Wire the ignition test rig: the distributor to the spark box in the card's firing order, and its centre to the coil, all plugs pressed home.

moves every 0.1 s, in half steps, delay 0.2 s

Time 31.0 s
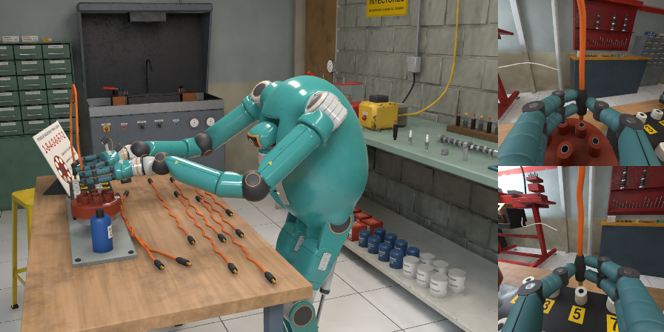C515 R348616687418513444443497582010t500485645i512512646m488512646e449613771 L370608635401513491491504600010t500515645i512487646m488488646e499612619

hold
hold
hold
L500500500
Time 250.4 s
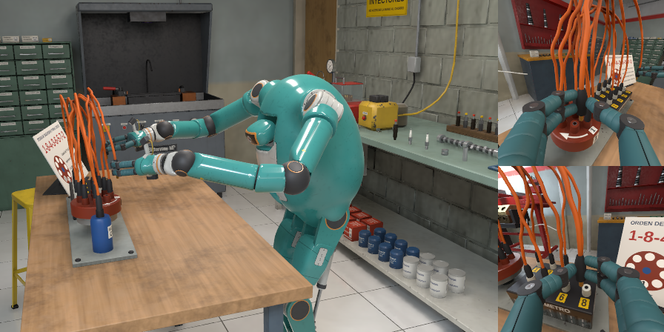C515 R366606717420516442442500581009t500486644i512512646m488512646e453604813 L398601623411514543544501590010t500515645i512488646m488488646e524602596

R478524484t500520491i500482492m500484493 L477522512t500481491i500518492m500516493
R486514491t500517493i500484493m500486494e491502484 L486516508t500482492i500516493m500515493
R493506498 L492508503
hold
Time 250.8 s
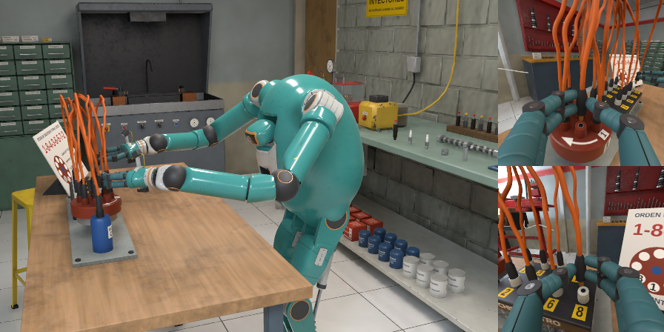C515 R359614713419512443442499582009t500485644i512512646m488512646e454611805 L391608624410511542543501590010t500515645i512488646m488488646e518608604

R500498500
hold
hold
hold
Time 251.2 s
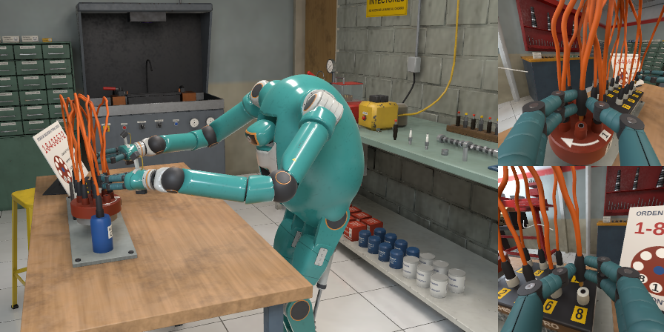C515 R358615713419512443442499582010t500485645i512512646m488512646e453611804 L390609625410511542542501591010t500515645i512488646m488488646e517609605

L500498500
hold
L500498500
hold
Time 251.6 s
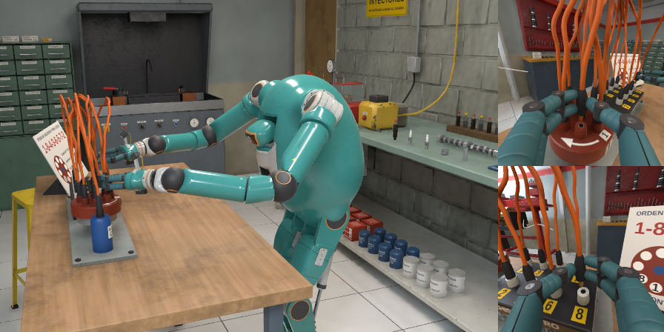C515 R358615713419512443442499582010t500485645i512512646m488512646e453611804 L390609625410511542542501591010t500515645i512488646m488488646e517609604

hold
R501506504 L504504499499500498500
R500512507499502498500 L507510500496500498500
R499516506 L503514500
R497516500 L497516502
